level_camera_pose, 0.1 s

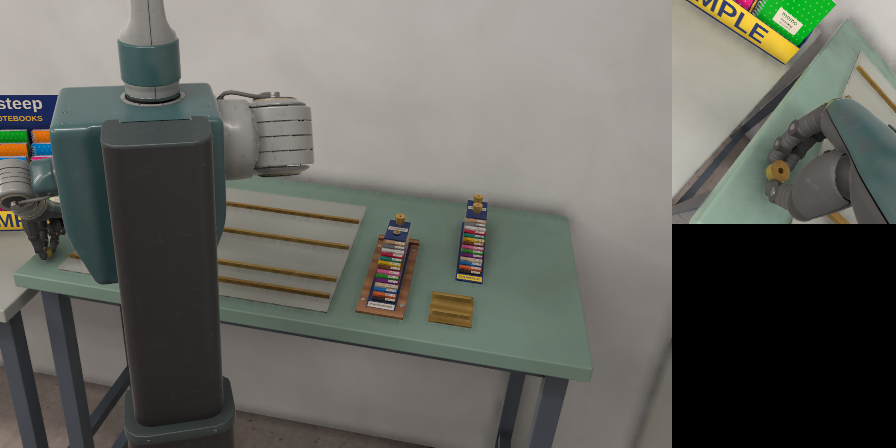R -554 751 1227, 1 100 0, 4 0 100, 13, tips 14 32 124, 24 59 126, 6 60 125, -10 40 59, -21 39 53. Base. Camera 768, 2 48 88, 100 -4 0
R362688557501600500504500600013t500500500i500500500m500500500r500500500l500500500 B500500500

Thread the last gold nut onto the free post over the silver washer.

R366683557501600500505500600000t501510497i498493498m500495499r500501498l500501499
